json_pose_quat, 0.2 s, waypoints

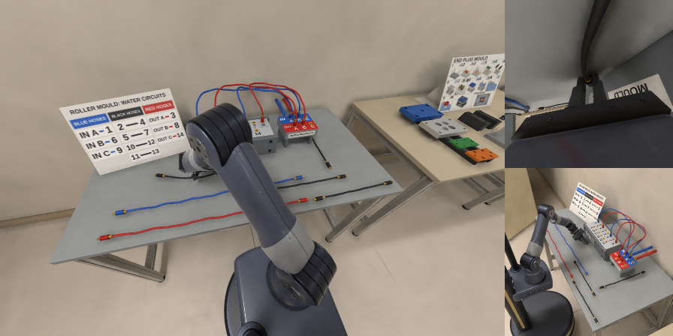R 551 155 816, 44 -56 -70, 79 62 0, 15. Base. Head -11 50. Camera 16 139 1425, 62 -13 -77, -20 -98 0
{"arm": {"position": [0.551, 0.155, 0.816], "rotation": [0.348, 0.404, 0.829, -0.170], "gripper": 0.015}, "base": [0.000, 0.000, 0.000], "head": [-0.199, 0.881]}

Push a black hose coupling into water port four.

{"arm": {"position": [0.551, 0.154, 0.825], "rotation": [0.342, 0.409, 0.829, -0.169], "gripper": 0.000}}
